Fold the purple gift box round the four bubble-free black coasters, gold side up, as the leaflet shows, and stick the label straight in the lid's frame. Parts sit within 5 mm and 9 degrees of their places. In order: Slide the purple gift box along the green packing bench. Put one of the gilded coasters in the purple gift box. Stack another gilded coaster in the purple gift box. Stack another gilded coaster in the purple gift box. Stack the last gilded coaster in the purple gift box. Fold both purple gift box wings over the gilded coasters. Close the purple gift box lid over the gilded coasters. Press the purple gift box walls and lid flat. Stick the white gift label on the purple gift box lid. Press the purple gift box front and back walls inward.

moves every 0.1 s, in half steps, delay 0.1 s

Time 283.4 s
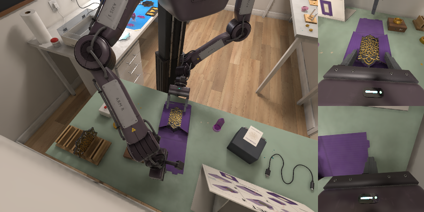C555 R510680287521598497480501402000e462569341 L527678365480549415403499523084e604605437

hold
R499496502497500501500
hold
R501498503
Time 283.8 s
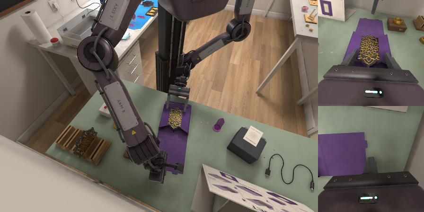C555 R509681286521598496482500402000e463569340 L527678365480549415403499523084e604605437

hold
hold
hold
R505512504504500511500
R507526503505500522500
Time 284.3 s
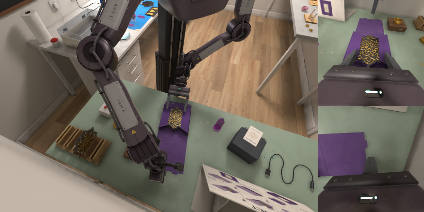C555 R509681286521598496482500402000e463569340 L527678365480549415403499523084e604605437

R512530503505500527500
R509526504505500527500
R506518505504500520500
R505512504502500514500
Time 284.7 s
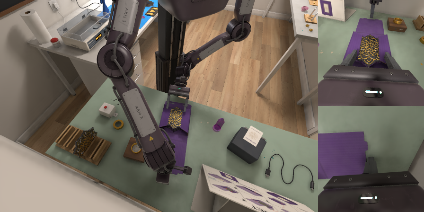C555 R511687286503600500482501402000e478573337 L527678365480549415403499523084e604605437

R501504507
R503506512
R503506517
R503506521
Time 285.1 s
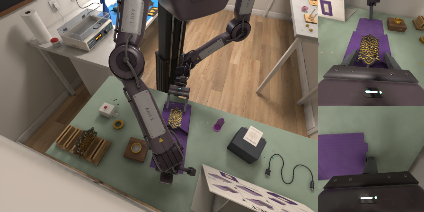C555 R511688286496600500482500402000e482573336 L527678365480549415403499523084e604605437

R503504521
R504502520
R502500514502500496500
R502498510501500494500
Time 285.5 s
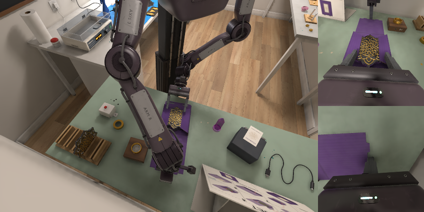C555 R512688288496600500482499402000e480573337 L527678365480549415403499523084e604605437

R502496510500498487500
R502496510497498479500
R500494509497500470500
R501494507495500464500
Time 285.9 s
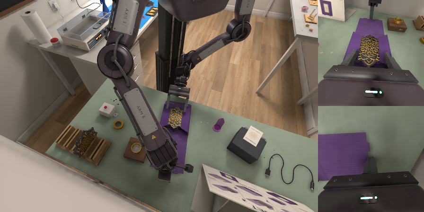C555 R512688288506600498482499402000e474573338 L527678365480549415403499523084e604605437

R501492507493500463500
R501486507493500463500
R500468509493502468500
R501448512493502472500
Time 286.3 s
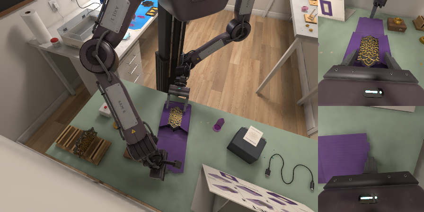C555 R512687289532595494482500402000e462572343 L527678365480549415403499523084e604605437

R502436519495504473500
R506428525497504474500
R508424535497504479500
R511424541497502483500
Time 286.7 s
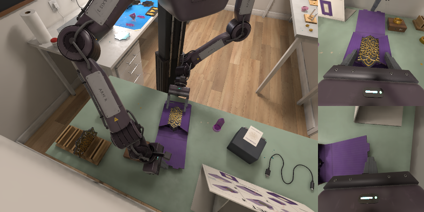C555 R512674291549586489478500402000e448565349 L527678365480549415403499523084e604605437

R511428550
R515432556
R516440563
R519448571
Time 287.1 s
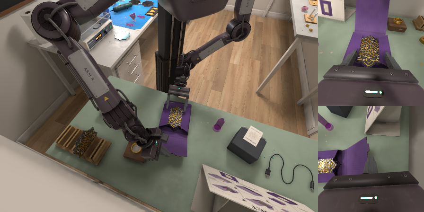C555 R514658300555582487477500403000e437553354 L527678365480549415403499523084e604605437

R521456577
R521464581
R522474584
R521484581503500499540
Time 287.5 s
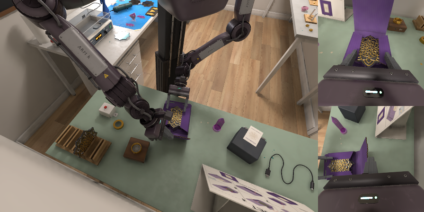C555 R517648315555582487477500403000e431542358 L527678365480549415403499523084e604605437

R519504571512504497540
R516526559524506496540
R509544536529506496540
R505556513530508497540
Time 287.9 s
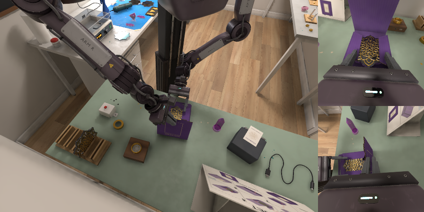C555 R521648331556582493474509404013e431541359 L527678365480549415403499523084e604605437

R502560501528508498540
R500558496525506499540
R496556494524506501540
R497554496522506500537
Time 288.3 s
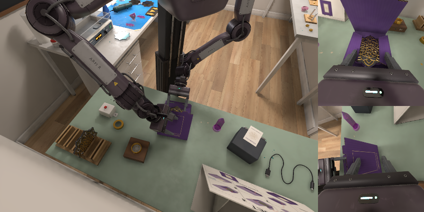C555 R522661331558581508470530410071e435553357 L527678365480549415403499523084e604605437

R500550509518504500500
R504544524513502500500
R516534536509502500500
R526524543
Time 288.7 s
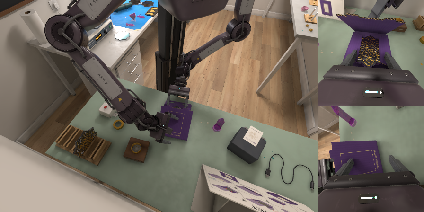C555 R522673333559579518467544416108e441563355 L527678365480549415403499523084e604605437

R529512545
R527504544
R523498544
R515494543499500502500
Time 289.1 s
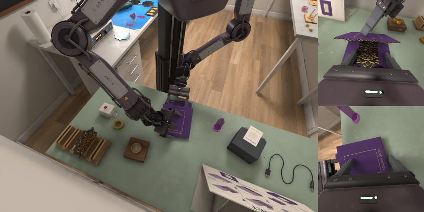C555 R527676341559578519467545417108e442566357 L527678365480549415403499523084e604605437

R507496528494500504500 L505500504
R500500513489500504500 L505494504
hold
R498506508
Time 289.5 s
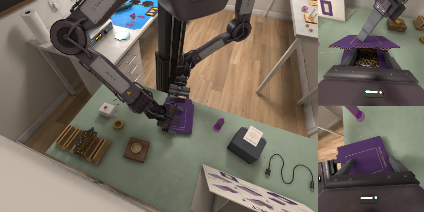C555 R529675346559579516466542416108e440565358 L527677365480550416403499523084e605605437

hold
hold
R500508509491498505500 L508500524
R499510511484498506500 L513498546
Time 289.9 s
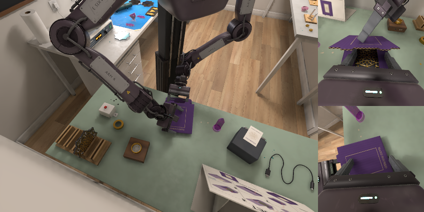C555 R529675346559579516466542416108e440565358 L527677365480550416403499523084e605605437

R497516512479500507500 L517498561
R498522514475500510500 L518492560500500500460
R498530514469500514500 L515480547500500500460
R498540514465500517500 L511470532501504498460
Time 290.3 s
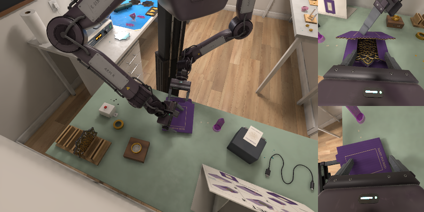C555 R530674347559581508466533412108e439564359 L530675376480550416403500523084e609605442

R494548513470500517500 L505478518504514491500
R503500499500500500500 L501506494499498502460
L502512487497490507460
L499500497499496502460
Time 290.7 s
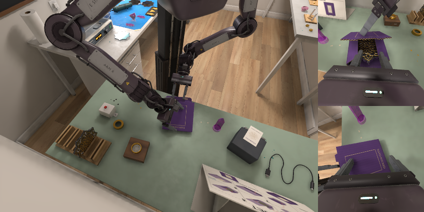C555 R529673349559580505466530411108e437563360 L531673380479551417403501525042e612605444

L500496504500500500472
hold
L502500505500502500500
R502504501500494504500 L503504508506508496500
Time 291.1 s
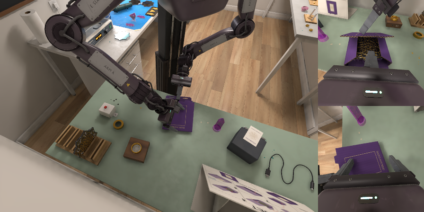C555 R530672347559580502466528410108e438563360 L531673380480550416403500524000e611605444

R502506501505486504500 L504506515514514494500
R500506500507482503500 L505510522519520493500
R496506500507482503500 L505510527521522493500
R496506500507480503500 L504510529522522491500
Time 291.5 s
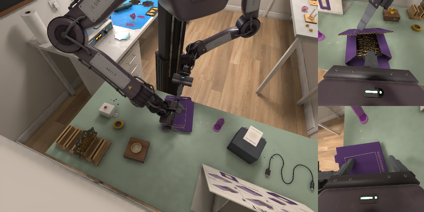C555 R531673347558581511473531409108e440564358 L531674382474559423406501533000e618603442

R495506502510480503500 L502510528520524490500
R496504500509482504500 L504510524520522492500
R498504499507484503500 L507512519517518493500
R498504499506490501500 L505520513511510496500
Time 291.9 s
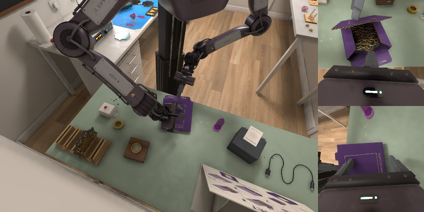C555 R531674347554580525485539409108e444567355 L532677388467572439413501549000e627599440

R498504499507496499500 L503528508
R496506498509500500500 L500530504
R498506499509500500500 L498532504
R498504499506500501500 L499528502
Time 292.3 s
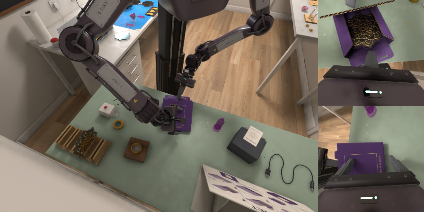C555 R531674346554578533489545412108e447569353 L533682389465575444415500553000e627599439

R499504497504500500500 L502522501
hold
L503510504
hold
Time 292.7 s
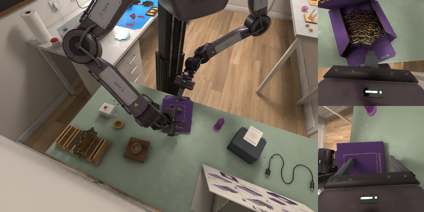C555 R531675346554576537490550414108e449570352 L532686389465575444415499552000e625600439

hold
hold
R497506501509500500500
R494510504521502499500
R494510504521502499500
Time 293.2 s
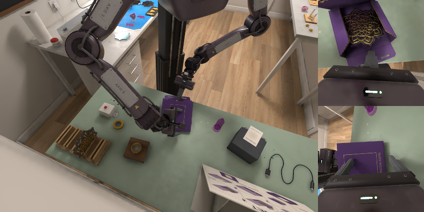C555 R531676346554573542490555417108e450571352 L532686389465575443415499552000e625600439

R495506506516500499500
R498502513
R499500520502500501500
R500498527500500500500
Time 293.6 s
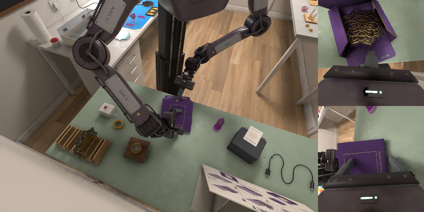C555 R530677347555568548490563423107e455574350 L532686389465575444415499552000e625600439

R503496530497498501500
R502494532495498502500
R503494530491498500500
R503498535490498502500
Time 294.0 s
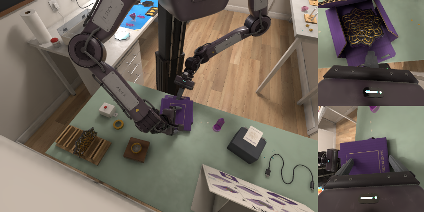C555 R530675350555569546489561422108e452573352 L532686390465575444415499553000e625600439

R503498535490498502500
R504500538490498502500
R504500538490498502500 L504510497
R503502539490498502500
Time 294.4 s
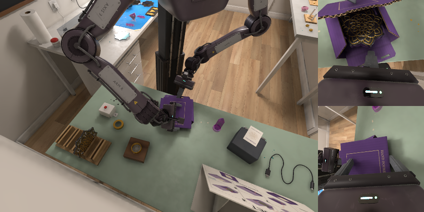C555 R530675353555574540489554416109e447570354 L532686390465575444415499553000e625600440

R503502535490498502500
hold
R502500519
hold
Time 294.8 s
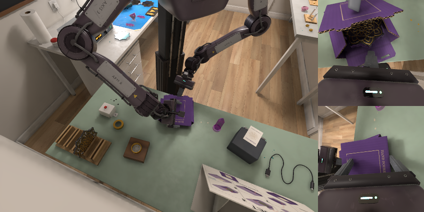C555 R531675356554577535489548413109e444569356 L532686390465575444415499553000e625600439

hold
hold
R501502512496498500500
R499504506490498502500
R497504505
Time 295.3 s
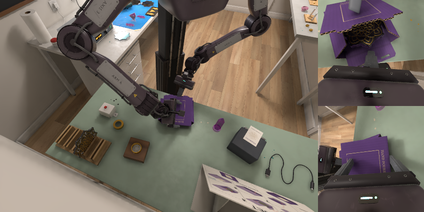C555 R531675357553578533489545412109e444569356 L532686390465575444415499553000e625600439

hold
hold
hold
hold
L502498501
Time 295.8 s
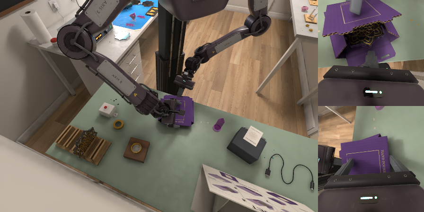C555 R531675357553578532489544411109e444569356 L532686390464575444415499553000e625600439

L501488503499500497540
L498478504496496500540
L499474506492490503540
L497470505487482505540
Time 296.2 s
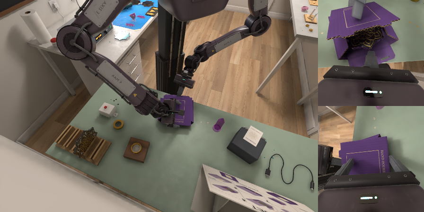C555 R530675357553578533489545411108e444569356 L532683390466574442414500551000e625600440

L495466502481474507540
L496466498480470508540
L498468495481472507540
L498478486484478506540
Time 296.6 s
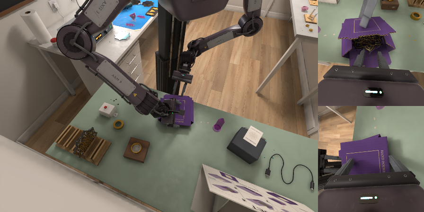C555 R530675357553578532489544411108e444569356 L531676390475564428406501533045e619602444

L494488475487482505540
L492494465489484504540
L492500461490486502529
L495500464492488503500
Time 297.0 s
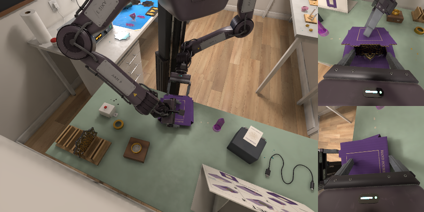C555 R530675357553578533489544411108e444569356 L530674383484556419402501520103e610605446

L496500476494492504500
L499500488
hold
hold
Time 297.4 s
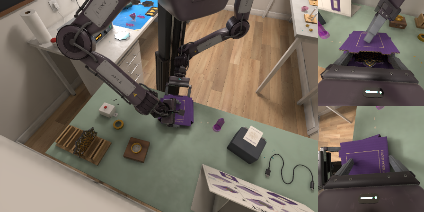C555 R530675357553578533489544411108e444569356 L529674378487553416401500515110e605606445

hold
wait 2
L500506504
L499512506
L501512507
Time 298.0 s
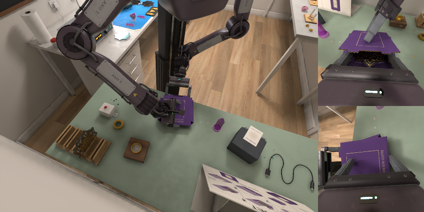C555 R530675357553578533489544411108e444569356 L529675378487553416401500515110e605606445

L503514508500500500489
hold
L503506504500500500478
L504506502
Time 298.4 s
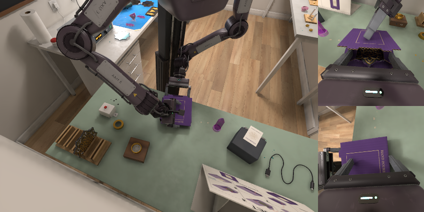C555 R530676357553579532489544411108e444569356 L529676379487553416401499515110e604606445

L505506503501500498468
hold
L505504504501500498486
L505506504
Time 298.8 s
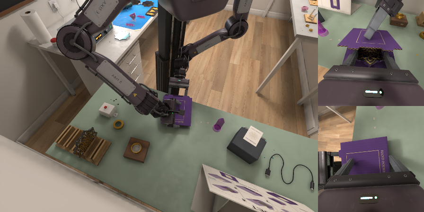C555 R530676357553579532489544411108e444569356 L529677379487553416401500515070e604606445

hold
L503504504
L503504504
hold
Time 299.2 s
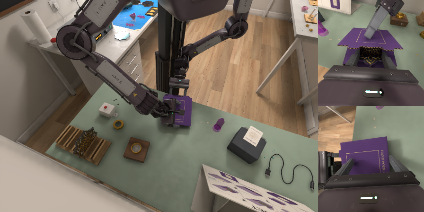C555 R530676357553579532489544411108e444569356 L530677379487553416401500515066e604606445

L503504504
L503508504
L503512504
hold
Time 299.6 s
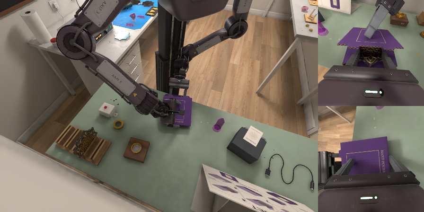C555 R530676357553579532489544411108e444569356 L530678379487552416401500515066e603606445

L503510504
hold
hold
R500498509498500499500
R501496516497502501500
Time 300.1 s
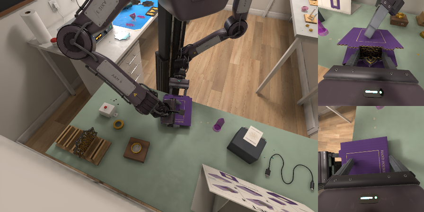C555 R530676357553579532489544411108e444569356 L530678379487552415401500515066e603606446

R502496519497502501500
R501498521
R500498522500500500500
R499498524500498500500
